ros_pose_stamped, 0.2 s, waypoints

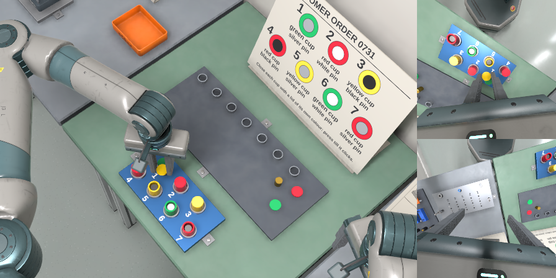R 662 38 216, 0 0 -100, 0 100 0, 128. L 387 426 70, 1 1 -100, -89 45 0, 27. Camera 323 -109 1267, 14 43 -89, 96 -30 1
right_pose: {position: {x: 0.6618, y: 0.0381, z: 0.2162}, orientation: {x: 0.000, y: -1.000, z: 0.001, w: 0.001}}
right_gripper: {position: 0.1280}
left_pose: {position: {x: 0.3867, y: 0.4256, z: 0.0697}, orientation: {x: -0.523, y: 0.852, z: 0.000, w: 0.005}}
left_gripper: {position: 0.0266}

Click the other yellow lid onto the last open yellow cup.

right_pose: {position: {x: 0.6618, y: 0.0383, z: 0.2161}, orientation: {x: 0.000, y: -1.000, z: 0.001, w: 0.001}}
left_pose: {position: {x: 0.3604, y: 0.4026, z: 0.0646}, orientation: {x: -0.523, y: 0.852, z: -0.001, w: -0.001}}
left_gripper: {position: 0.0147}
